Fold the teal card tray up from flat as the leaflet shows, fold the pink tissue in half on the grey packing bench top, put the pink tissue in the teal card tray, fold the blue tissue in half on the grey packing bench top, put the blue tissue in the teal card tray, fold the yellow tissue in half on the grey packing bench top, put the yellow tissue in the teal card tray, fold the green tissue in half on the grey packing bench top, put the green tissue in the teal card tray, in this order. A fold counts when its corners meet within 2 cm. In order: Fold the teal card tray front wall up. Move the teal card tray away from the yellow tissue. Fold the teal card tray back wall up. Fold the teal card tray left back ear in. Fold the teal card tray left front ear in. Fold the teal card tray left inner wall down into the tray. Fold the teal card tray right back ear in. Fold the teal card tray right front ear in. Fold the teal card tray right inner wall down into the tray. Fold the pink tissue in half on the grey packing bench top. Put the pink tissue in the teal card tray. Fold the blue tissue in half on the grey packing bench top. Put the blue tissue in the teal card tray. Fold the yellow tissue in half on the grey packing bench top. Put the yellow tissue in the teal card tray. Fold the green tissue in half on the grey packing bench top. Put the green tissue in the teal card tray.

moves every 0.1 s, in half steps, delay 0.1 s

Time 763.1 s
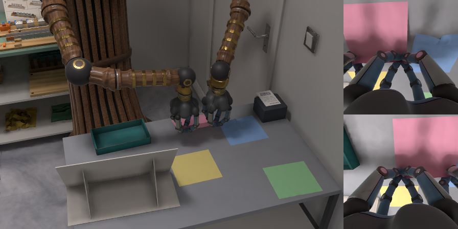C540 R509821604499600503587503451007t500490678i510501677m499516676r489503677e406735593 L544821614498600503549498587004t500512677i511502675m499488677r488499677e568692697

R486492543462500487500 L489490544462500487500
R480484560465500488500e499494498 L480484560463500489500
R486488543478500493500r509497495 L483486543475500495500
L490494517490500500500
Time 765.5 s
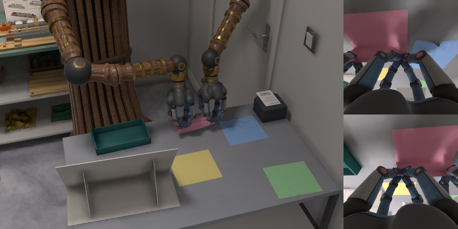C540 R506819612507597475587482454009t500489678i511501677m500518676r488502678e405735592 L542819623507597476549518585004t500512677i511502675m499488677r488499677e575688713

R485494549466492489500i497499498e524498510 L484498555466494489500e526600630
R486500546463496489500t500504498i495499498m500499499r505498497e536500517 L483500550463496489500e513632649
R483508543460500488500t500505497i494499497m500497498r506498496e541508525 L483506546459498487500e493644655
R484512540460500488500t500506497i493499496m500496498r508497496e547518533 L483510543458498485500
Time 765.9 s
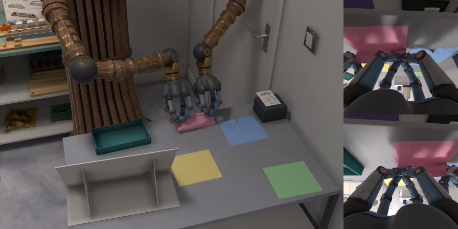C540 R504819621515588455587467463009t500489678i511501677m500518676r488503678e410735594 L539819632514589456548533582004t500512677i511502675m499488677r488499677e579706739

R484516540462500487500t500507496i492499495m500495497r509497495e552522540 L482514541458498485500
R483520539462500487500i491499495m501494497e553526546 L482520541459500487500
R485524535462500487500t500507496e553532553 L483522539459500487500
R488526532462500487500i492499495m501495498e551536560 L486524536462500487500
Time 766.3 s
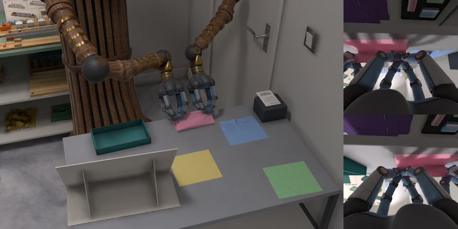C540 R501822629524567430582448477008t500489678i510501677m499517675r489503677e420739602 L536822641523568430552552567004t500512677i511502676m499488677r488499677e571732769

R489524527469500490500e541532552 L488524528470500489500e416586597
R491518518479500495500e528522537 L489520520478500493500e441554560
R493510507491500497500t500505497i495499497m501498499r506497496 L492512510488500496500e469528529
R497504502t500503499i498499499m501501501r503497499 Le490508510
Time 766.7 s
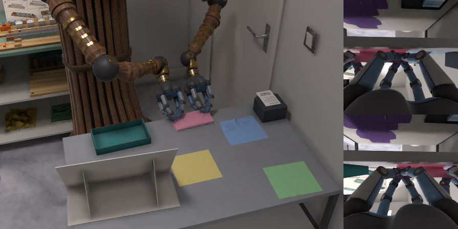C540 R499826634527551418579439489008t500489678i510501677m499517675r489503677e428745612 L534826646527551418555561556004t500512677i511502676m499489677r489499677e555750790

Rm501502501r502497499 L498500501499500498500
Ri498499499
Rr503497498
hold
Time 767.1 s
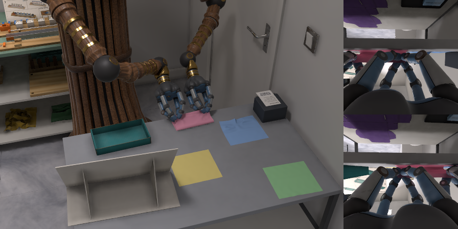C540 R499827634528550418578439489010t500489679i510501677m500518676r489503678e429746613 L534827646527550418556561556004t500512677i511502676m499489677r489499677e554751792

Rm500499500
R497496499t500502498i500499499m500501500r501497499 Lt500497498i496498497m501505496r506501496
R497494499t500491500i510498501m500507501r491497501 L497496499t500507501i507498501m501494500r494501500
R497494499t500483501i522498502m500515502r479497501 L498492501t500515501i520498503m501480502r480501502
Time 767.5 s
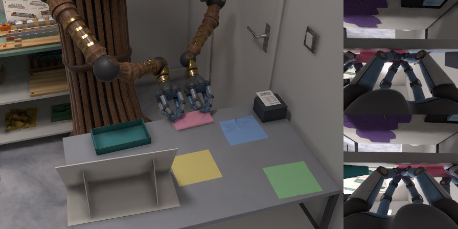C540 R499827634528550418578439489010t500489679i510502677m500518677r489503677e429746613 L534827646527550418556561556005t500513677i511502676m499488677r489499676e554751792

R498494501t500481500i525499502m500517502r476499501 L498492501t500521503i525499504m500476503r475501503
R497494507t500483500r482500501 L496494505t500518501
R493496515i514499502 L492496513i512500501m500490501
R490500524i512498502 L490500521t500504500i510502501
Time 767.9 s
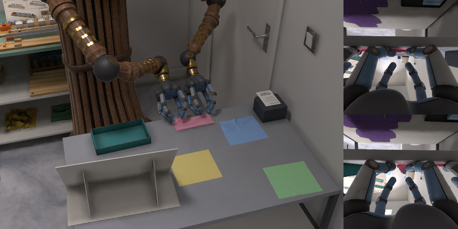C540 R499825634528550418578439489050t500466679i531502677m500536679r465500678e429745613 L534825647527550418556561556050t500535679i531498678m500465679r465500679e554751792

R487500531t500498500i510497502 L490500528i509502502
R486498529504500502500t500498500i509496502 L493496532507500503500t500502501i506502501
R487490523519502506500t500497501i506497502e489496488 L492490527520500508500t500502501
R490484514532500512500t500499500e473486468 L495484518532500512500i502501501
